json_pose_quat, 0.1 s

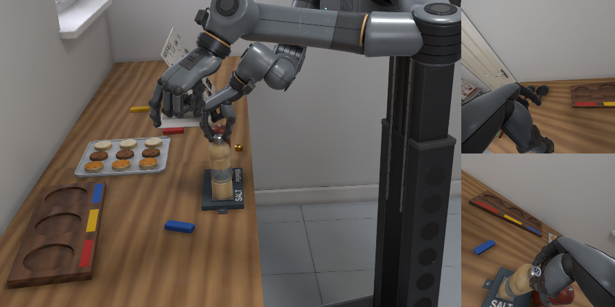R 456 16 1037, 0 -1 -100, 88 -48 0, 16, tips 16 31 124, 25 66 125, 6 60 124, -14 43 56. L 600 337 1221, 7 -19 -98, -91 -42 1, 46, tips 17 -4 124, 27 -88 125, 6 -44 75, -13 -40 66. Base. Camera 751 1391 1610, -21 -89 -41, -97 25 -6
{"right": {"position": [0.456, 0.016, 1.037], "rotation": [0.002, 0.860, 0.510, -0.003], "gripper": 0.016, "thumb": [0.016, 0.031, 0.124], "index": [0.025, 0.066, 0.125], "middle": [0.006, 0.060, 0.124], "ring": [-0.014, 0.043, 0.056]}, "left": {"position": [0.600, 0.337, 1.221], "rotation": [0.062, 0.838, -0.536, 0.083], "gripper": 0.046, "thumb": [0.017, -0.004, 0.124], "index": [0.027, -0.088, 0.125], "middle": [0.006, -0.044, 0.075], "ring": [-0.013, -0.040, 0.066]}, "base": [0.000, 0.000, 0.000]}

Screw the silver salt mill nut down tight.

{"right": {"position": [0.457, 0.016, 1.037], "rotation": [0.002, 0.860, 0.511, -0.004], "gripper": 0.001, "thumb": [0.019, 0.042, 0.121], "index": [0.024, 0.058, 0.123], "middle": [0.006, 0.058, 0.123], "ring": [-0.013, 0.042, 0.057]}, "left": {"thumb": [0.017, -0.003, 0.124], "ring": [-0.013, -0.040, 0.067]}}
